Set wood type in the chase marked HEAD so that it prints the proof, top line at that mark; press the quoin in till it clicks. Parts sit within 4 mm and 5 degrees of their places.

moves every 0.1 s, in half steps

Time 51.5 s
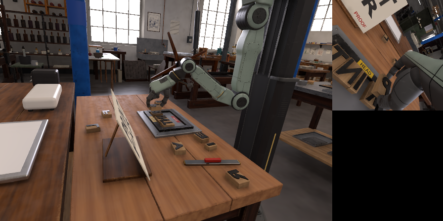C520 R492584496482594530409495460033t520521649i520592650m508554575r487552567e603572504

R487508583
R490506561502502500500
R494504536
hold
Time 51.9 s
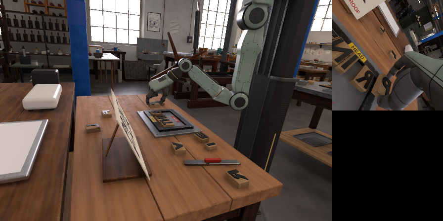C520 R491585507482594530408495460033t520521649i520592650m508554575r487552567e603572504

hold
hold
hold
R500508500500504500500
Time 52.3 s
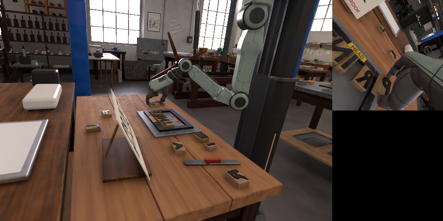C520 R490585507482593531408495461033t520521649i520592650m508554575r487552567e603572504

R500518500
R500522498498502500500
R501520496
R504512490
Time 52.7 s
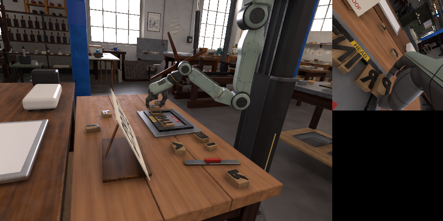C520 R491590507483594531407495463033t520521649i520592650m508554575r487552567e605572504

R507504485
R509500481
R509498479
R509500479
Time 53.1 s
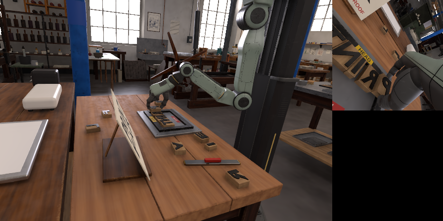C520 R492590502482594531407495463033t520521649i520592650m508554575r487552567e607571504

R509500481
R506500487
R503502494
R500508500
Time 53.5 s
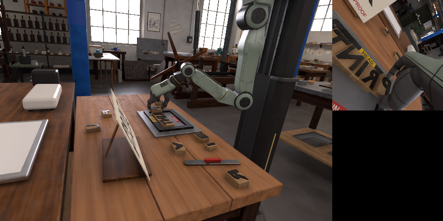C520 R494590500483594531407495463033t520521649i520592650m508554575r487552567e608571504

R498512500
R498514500
R498514498t501515498i501485498
R498510498t500505500i500495500
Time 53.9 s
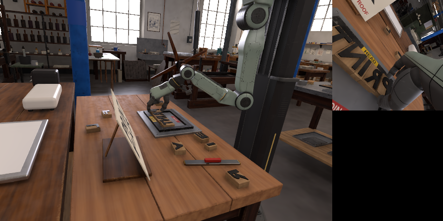C520 R493593500483594531407495463033t520521649i520592650m508554575r487552567e609571504

R498506500t500499500i500501500
R500504500
hold
Rt500499500i501500500
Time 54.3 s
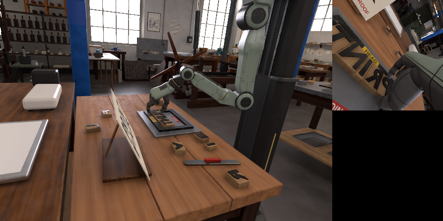C520 R493594500483594531407495463036t520519649i520594650m508554575r487552567e609571504

Rt500497500i500502500
Rt500496500i500504500
Ri500504500
R500498500i500501500m500499505r500498504
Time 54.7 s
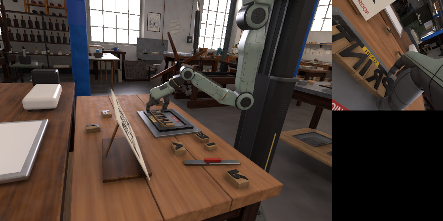C520 R493594500483594531407495463041t520515649i520598650m508554575r487552567e609571504

R500486500i500499500m500498508r500497507
R500474500m500498509r500498509
R500466500t500501500m500500507r500499507
R494462501t500502500i500499500m500501507r500500506
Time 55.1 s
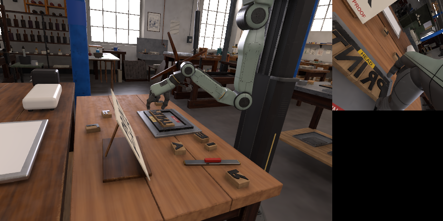C520 R493588500482594531407495463040t520515649i520597650m508552586r487549577e607571504

R470470499493498495500t500501500
R440480496483498491500t500506500i500494500m500500501r500500501
R415490496478496486500t499501500i499499500m500500501
R405498497474496486500t500502500i500498500
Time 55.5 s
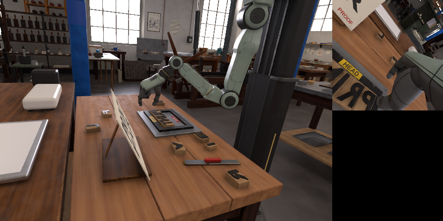C520 R479584499489598518408497461035t520518649i520594650m508552590r487549579e589571504

R401500498472496485500
R401502496472496485500t500501500i500499500r500500501
R404502495472496485500
R406502495474496486500
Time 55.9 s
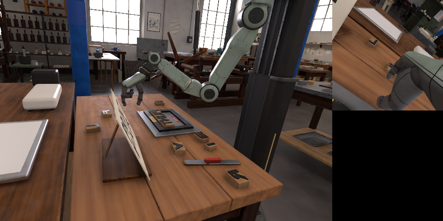C520 R458585497501600496409500458035t519519649i520593650m508552590r487549580e563565507

R411502498476498488500
R417504497476498488500
R424504496478498488500
R432504495481498491500
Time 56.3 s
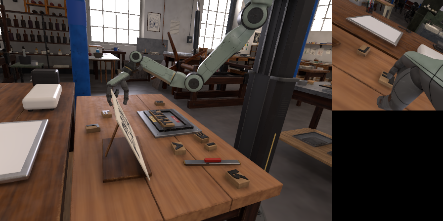C520 R440585496512597479410502456034t519519649i520593650m508552590r487549580e543553512

R438504496483500493500
R444504497485500493500
R452504498489500494500
R470504497492500497500
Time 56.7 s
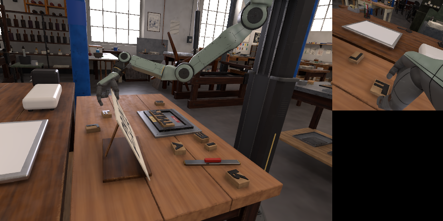C520 R429585495518593469411503455034t519519649i520593650m508552590r487549580e529542516

R488502498
hold
hold
hold
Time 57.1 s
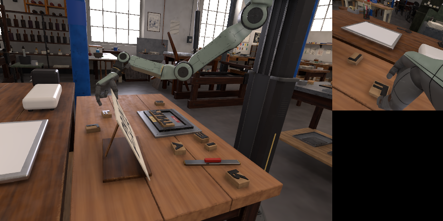C520 R428586495518593469411502455034t519519649i520593650m508552590r487549580e528540516

hold
hold
R498502498
hold
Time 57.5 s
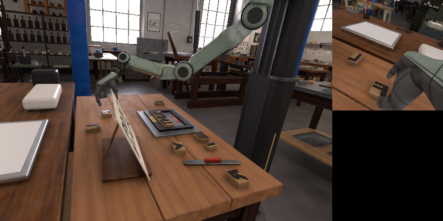C520 R428586495518593469411502455034t519519649i520593650m508552590r487549580e528540516

hold
hold
R499512496
R498526489
R496534487
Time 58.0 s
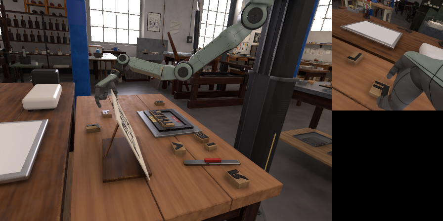C520 R428588494518593469411502455034t519519649i520593650m508552590r487549580e527540516

R494536489
R497532491
R503526492500500500500t500501500i500498500
R505518495t500505500i500494500
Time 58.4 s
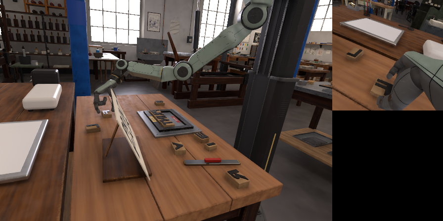C520 R427596491518593469411502455034t519519649i520593650m508552590r487549580e527540515

R505510497
Rt500504500i500494500
Rt500504500i500494500
Rt500504500i500494500
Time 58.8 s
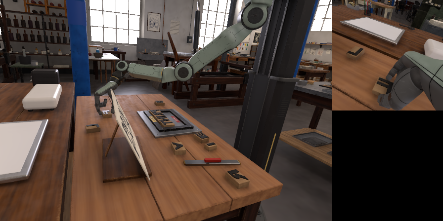C520 R428597491518593469411502455026t520524649i520586650m508552590r487549580e528540514

R500500500t500500499i500498500
Rt500507499i501492498m500500498r500500498
Rt501515497i502485496m500499496r500500496
Rt502520496i503481495
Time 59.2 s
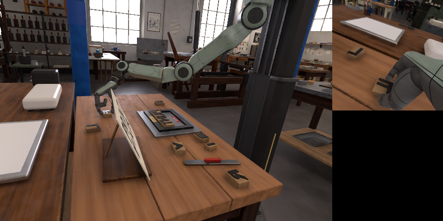C520 R428597491518593469411502455024t519525649i520583650m508552588r487549578e528540514

Rm500500496r500500496
Rt502520496m500500496r500500497
R500498500i503481495m500500496r500500497
Rm500500496r500500497
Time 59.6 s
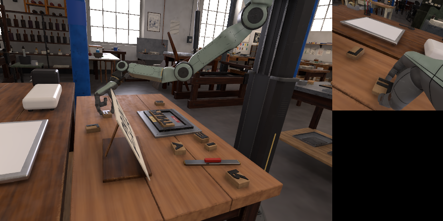C520 R428597491518593469411502455023t520525648i520583650m508552583r487549574e528540514

hold
Rm500500496r500501497
hold
R502488500m500501497r500501497
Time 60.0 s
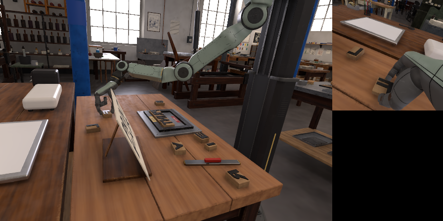C520 R428597491518593469411502455023t520525648i520583650m508552578r487550570e528540514

R504470501
R515454505m500501498r500501498
R533444507
R547444510
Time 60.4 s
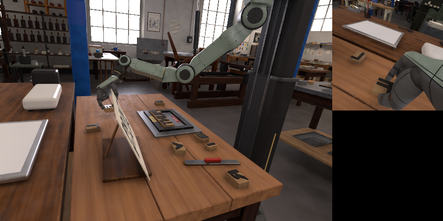C520 R431588492517593469411502455023t520525648i520583650m508553576r487551568e531544514

R563458512500502498500
R579476515
R592490517
R602496519498502498500
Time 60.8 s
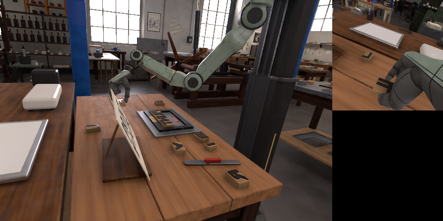C520 R448581495517594469410502456023t520525648i520583650m508553576r487551568e544554515

R608502522
R608504522
R606506519500502498500
R606508519
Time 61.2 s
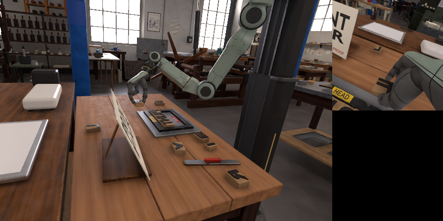C520 R471582499515594469409501459023t520525648i520583650m508553576r487551568e564565514

R608508520499500496500
R608508522499502496500
R606510521
R604510521
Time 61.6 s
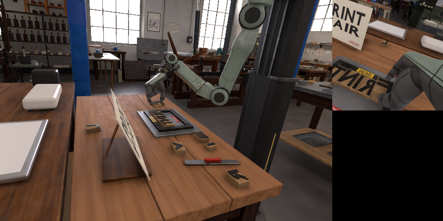C520 R495583504515594468408502461023t520525648i520583650m508553576r487551568e584570510

R589508516500500498500
R565506513
R539506508498500498500
R516504503
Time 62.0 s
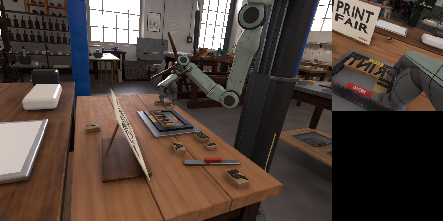C520 R509584506515594468408501461023t520525648i520583650m508553576r487551568e596572506

hold
hold
R498514500503502496500
R498528498505504495500
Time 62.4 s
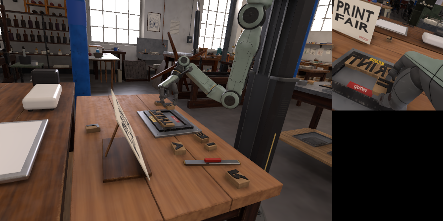C520 R510585506516593468408502461023t520525648i520583650m508553576r487551568e596572506

R498534498
R500532500
R501524504
R501516504t502515497i501486497m500501500r500501500
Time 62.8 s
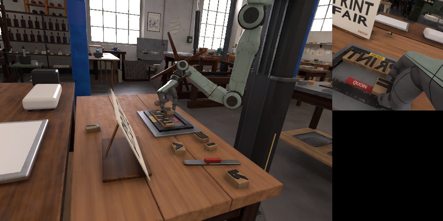C520 R510593507517593469407505463023t520525648i520583650m508553576r487551568e598572505

R500510502t501505499i501495499m500501500
R500506502t500499500i501500500m500499500r500499500
Ri501500500m500499500r500499500
R500502500t500499500i500500499
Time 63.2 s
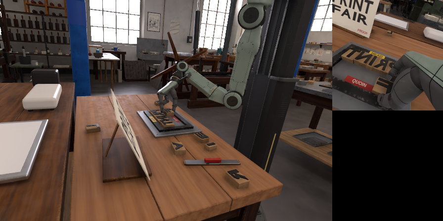C520 R510594507517593469407505463025t520525648i521585650m508553576r487551568e598572505

Rt499499500i499500500
Rt499496500i499502500
Rt499495500i499503500
R502502500i500502500
